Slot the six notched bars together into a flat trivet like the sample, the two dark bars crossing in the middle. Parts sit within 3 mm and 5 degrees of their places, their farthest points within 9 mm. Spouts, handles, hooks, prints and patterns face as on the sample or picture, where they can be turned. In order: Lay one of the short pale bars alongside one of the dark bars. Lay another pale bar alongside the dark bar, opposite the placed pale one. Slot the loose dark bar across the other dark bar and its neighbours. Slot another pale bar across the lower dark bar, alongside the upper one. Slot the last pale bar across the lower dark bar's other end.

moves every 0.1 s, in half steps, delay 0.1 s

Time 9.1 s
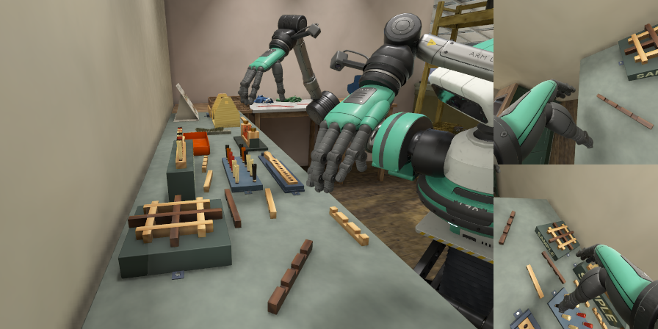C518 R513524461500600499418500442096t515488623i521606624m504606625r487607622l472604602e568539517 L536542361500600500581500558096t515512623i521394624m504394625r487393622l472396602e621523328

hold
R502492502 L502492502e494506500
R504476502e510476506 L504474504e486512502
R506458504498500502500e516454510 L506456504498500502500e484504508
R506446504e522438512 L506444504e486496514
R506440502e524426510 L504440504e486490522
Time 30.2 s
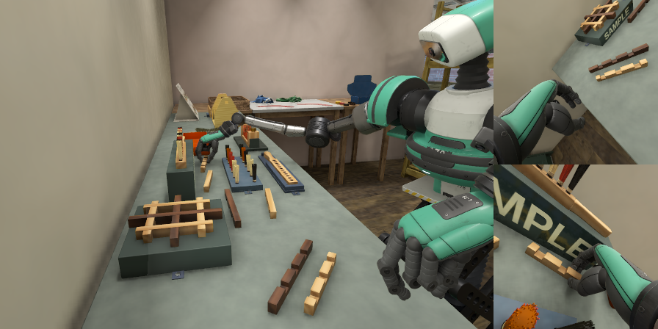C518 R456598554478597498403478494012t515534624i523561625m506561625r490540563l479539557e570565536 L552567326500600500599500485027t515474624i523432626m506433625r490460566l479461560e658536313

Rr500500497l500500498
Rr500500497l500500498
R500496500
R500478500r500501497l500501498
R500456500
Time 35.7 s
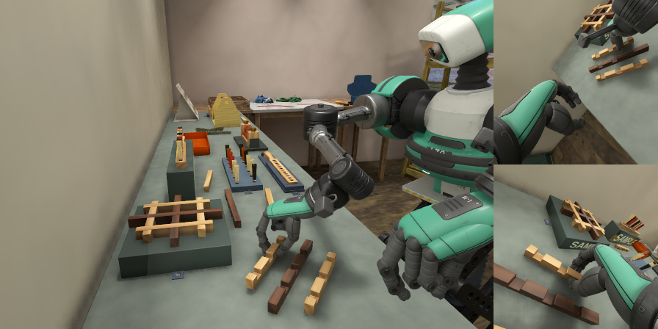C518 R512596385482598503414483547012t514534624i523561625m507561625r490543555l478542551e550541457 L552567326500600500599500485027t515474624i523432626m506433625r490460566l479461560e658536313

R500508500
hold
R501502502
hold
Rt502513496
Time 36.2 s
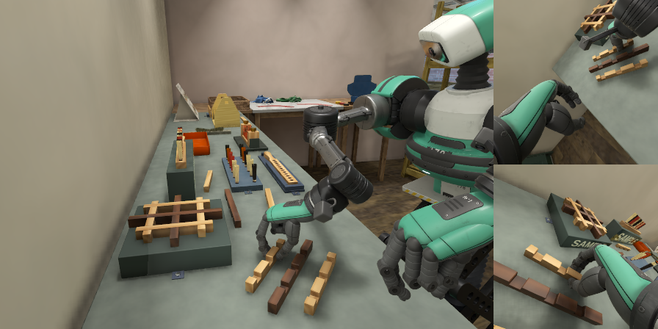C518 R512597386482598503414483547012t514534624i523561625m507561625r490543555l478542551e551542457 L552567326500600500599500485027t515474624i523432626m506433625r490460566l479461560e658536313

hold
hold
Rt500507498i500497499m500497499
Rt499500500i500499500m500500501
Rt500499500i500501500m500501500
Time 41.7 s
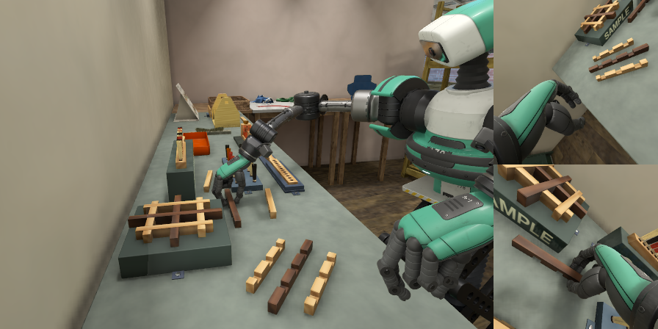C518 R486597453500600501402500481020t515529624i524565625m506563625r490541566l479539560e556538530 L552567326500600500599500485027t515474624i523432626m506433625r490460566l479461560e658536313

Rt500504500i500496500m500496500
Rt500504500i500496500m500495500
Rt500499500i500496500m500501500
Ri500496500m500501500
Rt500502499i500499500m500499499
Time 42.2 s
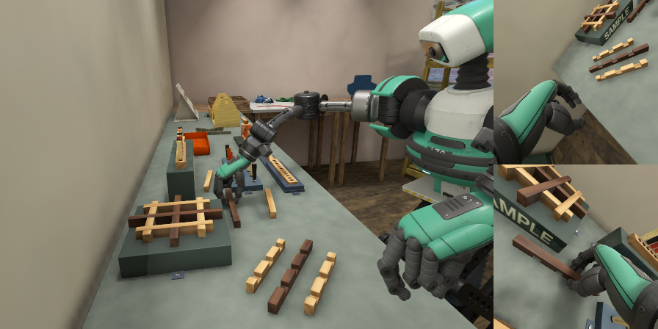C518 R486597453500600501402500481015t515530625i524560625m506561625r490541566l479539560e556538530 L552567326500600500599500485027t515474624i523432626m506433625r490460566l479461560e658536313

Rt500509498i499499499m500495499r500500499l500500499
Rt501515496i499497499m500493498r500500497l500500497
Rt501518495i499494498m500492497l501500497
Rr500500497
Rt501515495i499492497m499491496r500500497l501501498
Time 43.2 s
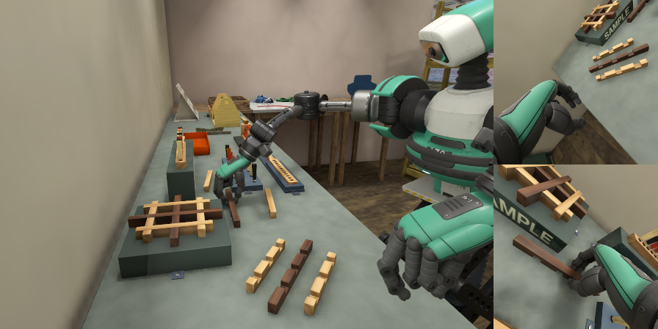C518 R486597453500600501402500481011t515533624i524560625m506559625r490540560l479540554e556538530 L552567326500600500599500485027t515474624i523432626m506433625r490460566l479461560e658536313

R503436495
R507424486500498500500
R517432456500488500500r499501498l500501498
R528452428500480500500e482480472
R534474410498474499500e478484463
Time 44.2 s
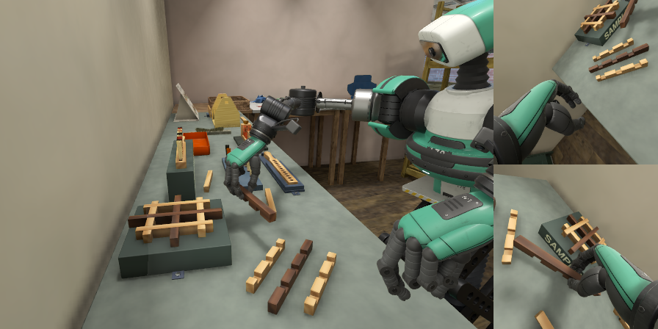C518 R499579419502600499415501447011t515533624i524560625m506559625r490542556l478542551e548533514 L552567326500600500599500485027t515474624i523432626m506433625r490460566l479461560e658536313

R534498410498464499500e483496444
R534498410498464499500e485500442
R535500408498464499500e485506436
R535500406498466499500e488506431
R536502403498468499500e492506425
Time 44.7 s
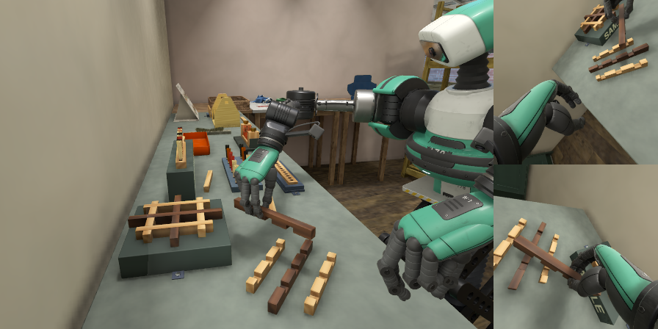C518 R508579395504600498437501422011t515533624i524560625m506559625r490542556l478542551e543534497 L552567326500600500599500485027t515474624i523432626m506433625r490460566l479461560e657537313

R535506406498472499500e496508424
R531520421498478501500e499514434
R523534440498484501500e501518450
R512536466
R503534489
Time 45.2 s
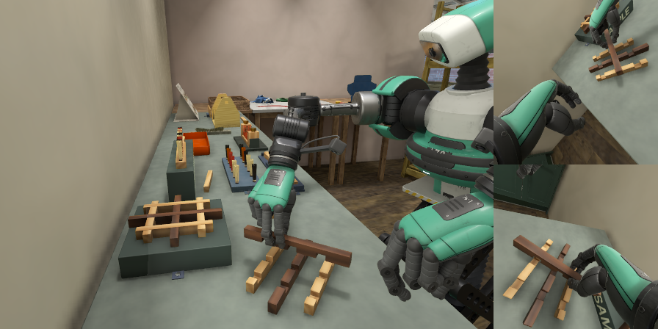C518 R515584376504600498452500412011t515533624i524560625m506559625r490542556l478542551e543536483 L552567326500600500599500485027t515474624i523432626m506433625r490460566l479461560e658537313

R501520502
hold
hold
hold
R500508500499496502500
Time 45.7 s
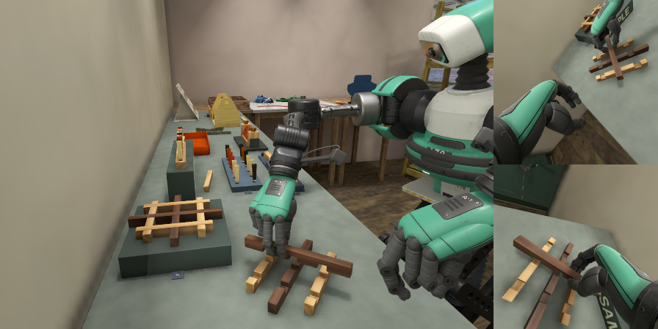C518 R515588376504600498452500412011t515533624i524560625m506559625r490542556l478542551e543538482 L552567326500600500599500485027t515474624i523432626m506433625r490460566l479461560e658537313

R500518500497494503500
R500520500497496503500
R500514500
R500512500
R500514500
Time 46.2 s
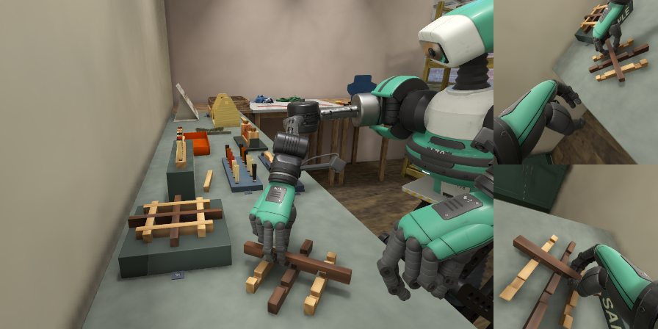C518 R514592376502600496454497411011t515533624i524560625m506559625r490542556l478542551e543541483 L552567326500600500599500485027t515474624i523432626m506433625r490460566l479461560e658537313

R502510499
hold
R500500500
hold
hold
hold
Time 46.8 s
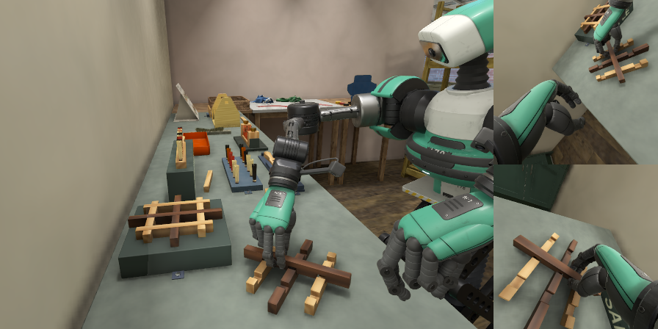C518 R514594376502600496454497411011t515533624i524560625m506559625r490542556l478542551e543542482 L552567326500600500599500485027t515474624i523432626m506433625r490460566l479461560e658537313

R502502499
R502504499
R502504499
R500504500
R500508500
R500510500
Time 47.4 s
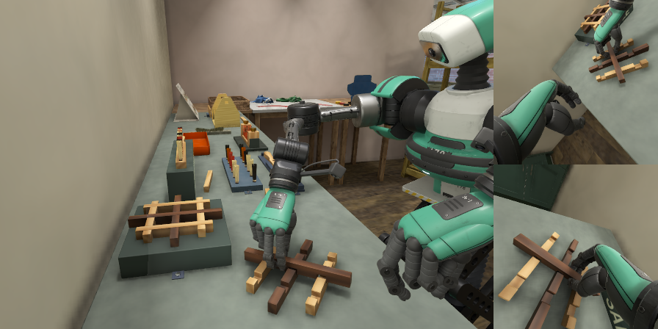C518 R515595376502600496454497411011t515533624i524560625m506559625r490542556l478542551e544542482 L552567326500600500599500485027t515474624i523432626m506433625r490460566l479461560e658537313

R500512500
R500512500
R501510502
R501512502
hold
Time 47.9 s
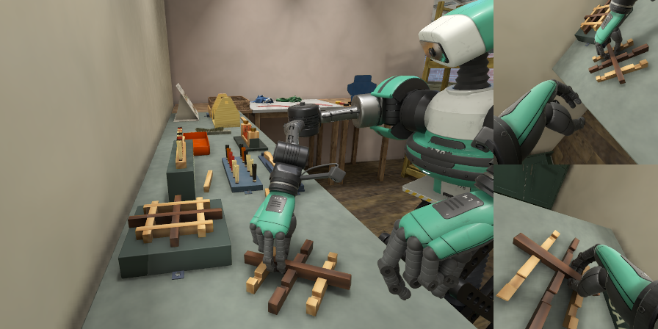C518 R515596376502600495455497411011t515533624i524559625m506559625r490542556l478542551e544543482 L553567326500600500599500485027t515474624i523432626m506433625r490460566l479461560e658536313

hold
hold
R501504502
R501498502
R500496500
R500496500
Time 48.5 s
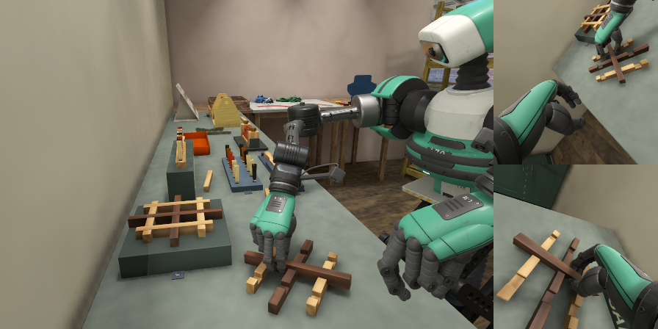C518 R515596376502600496454498411011t515533624i524559625m506559625r490542556l478542551e544543482 L552567326500600500599500485027t515474624i523432626m506433625r490460566l479461560e658537313

R502496499500498500500
hold
R501498502500500500500t501514496i498492497r500501500
hold
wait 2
R502498499
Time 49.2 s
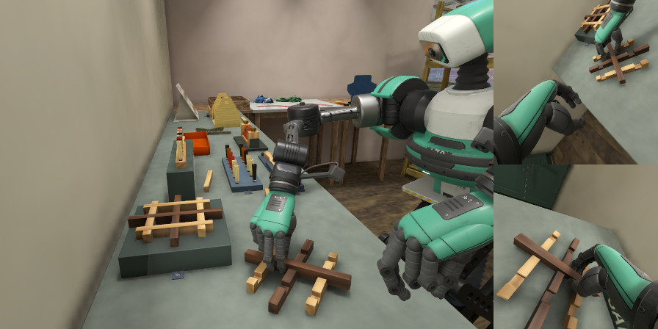C518 R515596376502600496455498411011t515532624i523559625m506559625r490543556l478542551e544543482 L552567326500600500599500485027t515474624i523432626m506433625r490460566l479461560e658537313

R501498498500498500500
hold
R502502499
R502504499
R500506500
R500506500
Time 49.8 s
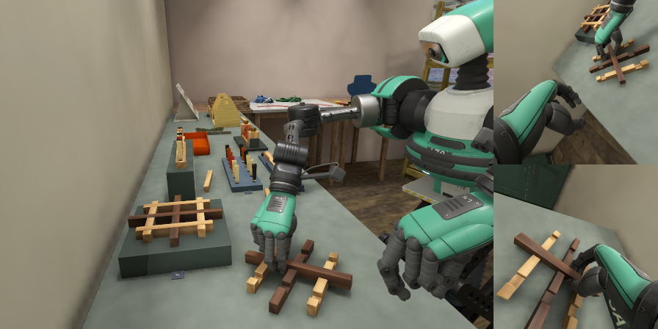C518 R515596375502600496456498410011t515532624i523559625m506558625r490543556l478542551e544543482 L552567326500600500599500485027t515474624i523432626m506433625r490460566l479461560e658537313

R501510502
hold
R501510502
hold
R501510502
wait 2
R501504502
R501498502
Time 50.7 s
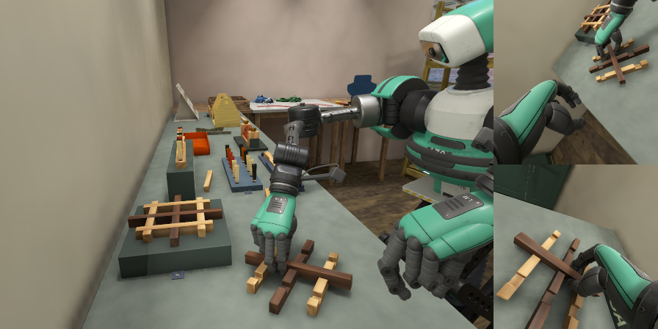C518 R515597375502600496456497410011t515532624i523559625m506558625r490543556l478542551e544544482 L552567326500600500599500485027t515474624i523432626m506433625r490460566l479461560e658537313

R501496502
hold
hold
R502496499
hold
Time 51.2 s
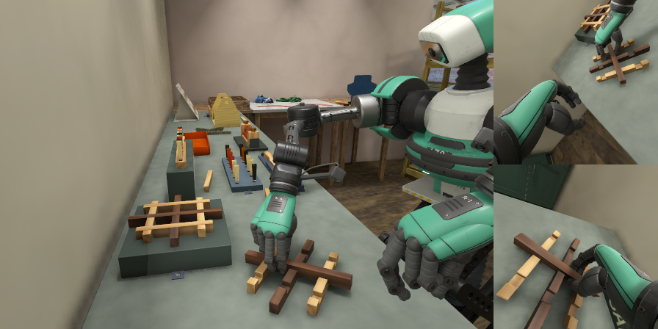C518 R515596376502600496456498410011t515532624i523559625m506558625r490543556l478542551e544543482 L552567326500600500599500485027t515474624i523432626m506433625r490460566l479461560e658537313

hold
R500500500
hold
hold
Rt500516495i499494498
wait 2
R502498499
hold
R502500499
R501504502
R501506502e500496500
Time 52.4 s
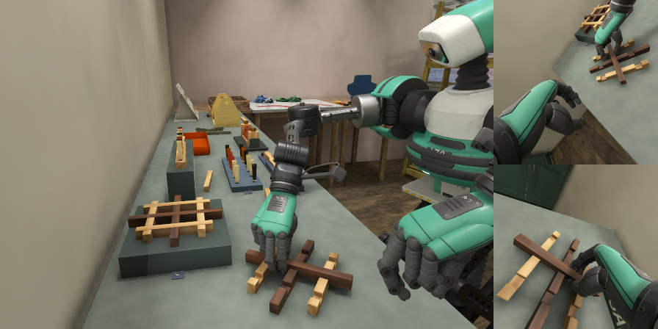C518 R515596375502600496456498410011t515532624i523559625m506558625r490543556l478542551e544543482 L552567326500600500599500485027t515474624i523432626m506433625r490460566l479461560e658537313

R500508500
R500510500
hold
R501512502
hold
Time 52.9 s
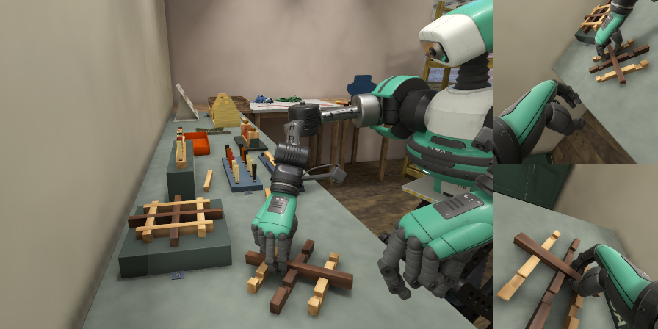C518 R515597375502600496456497410011t515532624i523559625m506558625r490543556l478542551e544543482 L552567326500600500599500485027t515474624i523432626m506433625r490460566l479461560e658536313

hold
hold
R500500500500500500500
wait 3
R500498500
hold
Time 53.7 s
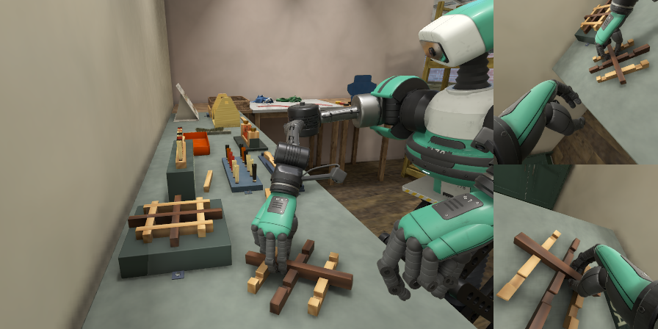C518 R515597375502600496456497410011t514532624i523559625m506558625r490543556l478542551e544543482 L552567326500600500599500485027t515474624i523432626m506433625r490460566l479461560e658536313

R500500500
hold
Rt501511497i500496499m500495498
R501506502t500503499i500499499m500498499
R501510502t500499500i500501500m500501500
R501510502502500499500t500498500i500501500m500501500
Rt500498500i500502500m500502500
Rt500498500i500502500m500502500
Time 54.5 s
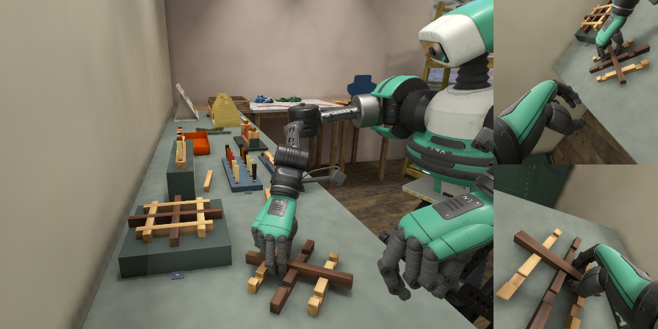C518 R515598375502600496456498410016t515530624i523561625m506560625r490543556l478542551e544543482 L552567326500600500599500485027t515474624i523432626m506433625r490460566l479461560e658536313

Rt500496500i500505500m500505500r500499502l500499501
Rt500496500m500505500r500500504l500499504
Rt501496500r500499503l500498506
Rt501499500r500499506l501499505
R500496500l500500502
R500486500t500501500r500500503l501500502
